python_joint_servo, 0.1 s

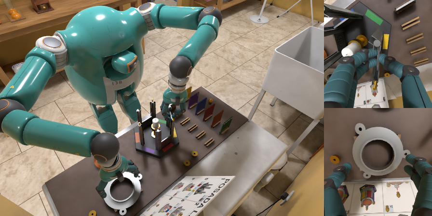R joints 86 65 -70 85 93 -87 -52, 535 -286 87, -1 1 -100, 0 100 1, 104, tips 0 -61 145, 12 60 147, -12 60 147. L joints 110 42 -85 93 -74 77 130, 462 15 139, -3 -10 -99, 52 85 -10, 0, tips 0 8 144, 12 -7 146, -12 -6 146. Torso joints 468. Base. Camera 847 -362 777, -51 44 -74, 65 76 0
right.servo_j([1.505, 1.136, -1.229, 1.477, 1.627, -1.513, -0.903])
right.gripper.move(0.104)
right.move_thumb(0.000, -0.061, 0.145)
right.move_index(0.012, 0.060, 0.147)
right.move_middle(-0.012, 0.060, 0.147)
left.servo_j([1.914, 0.742, -1.481, 1.621, -1.286, 1.350, 2.274])
left.gripper.move(0.000)
left.move_thumb(0.000, 0.008, 0.144)
left.move_index(0.012, -0.007, 0.146)
left.move_middle(-0.012, -0.006, 0.146)
torso.move(0.468)
base.move(0.000, 0.000, 0.000)

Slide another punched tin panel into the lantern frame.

right.servo_j([1.506, 1.137, -1.228, 1.478, 1.627, -1.513, -0.903])
right.move_thumb(0.000, -0.061, 0.146)
left.servo_j([1.855, 0.722, -1.515, 1.636, -1.350, 1.283, 2.290])
left.move_thumb(0.000, -0.019, 0.127)
left.move_index(0.012, 0.015, 0.134)
left.move_middle(-0.012, 0.017, 0.133)
